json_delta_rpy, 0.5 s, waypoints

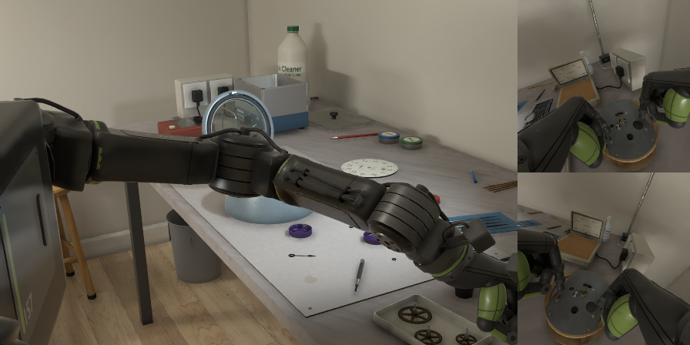R 671 -54 72, -1 40 -92, 97 22 9, 0, tips 21 44 81, 17 48 125, 6 44 74, -10 40 66, -22 39 59. L 640 32 85, 19 -34 -92, -95 -29 -9, 0, tips 21 -44 80, 18 -48 124, 6 -43 75, -10 -40 66, -22 -39 59. Base. Camera 259 -586 554, 11 94 -33, 99 -13 -4

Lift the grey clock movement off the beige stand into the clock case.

{"right": {"position": {"x": 0.4, "y": -0.4, "z": -1.5}, "rotation": {"roll": -0.3, "pitch": -0.2, "yaw": -0.3}, "thumb": {"thumb_x": -0.8, "thumb_y": -0.1, "thumb_z": -0.6}, "index": {"index_x": 0.2, "index_y": -0.3, "index_z": -0.7}, "middle": {"middle_x": 0.0, "middle_y": 0.0, "middle_z": -0.1}, "ring": {"ring_x": 0.0, "ring_y": 0.0, "ring_z": 0.1}, "little": {"little_x": 0.0, "little_y": 0.0, "little_z": -0.1}}, "left": {"position": {"x": -0.4, "y": 1.0, "z": -3.1}, "rotation": {"roll": 0.0, "pitch": -0.1, "yaw": -0.1}, "thumb": {"thumb_x": -0.4, "thumb_y": -0.2, "thumb_z": -0.4}, "index": {"index_x": 0.0, "index_y": -0.1, "index_z": 0.0}, "middle": {"middle_x": -0.1, "middle_y": 0.3, "middle_z": -0.1}, "ring": {"ring_x": 0.2, "ring_y": -0.6, "ring_z": 0.4}, "little": {"little_x": 0.0, "little_y": 0.0, "little_z": -0.1}}, "base": {"forward": 0.2, "left": -0.5, "turn_left": 0.0}}
